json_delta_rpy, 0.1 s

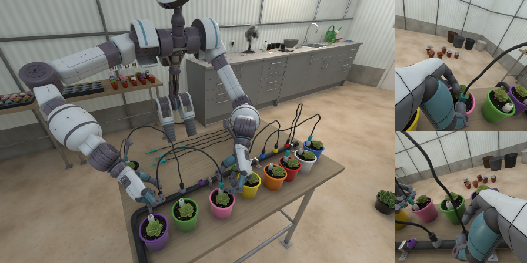R 679 -355 74, 10 72 -69, 99 -17 -3, 13, tips 24 35 133, 26 82 135, 9 54 93. L 790 -156 111, -2 -72 -69, -100 1 2, 13, tips 24 -35 133, 26 -82 135, 9 -54 84. Base. Camera 1145 -427 637, -75 37 -54, 46 89 -3

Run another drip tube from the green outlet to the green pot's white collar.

{"left": {"middle": {"middle_x": 0.0, "middle_y": 0.3, "middle_z": 3.4}}}
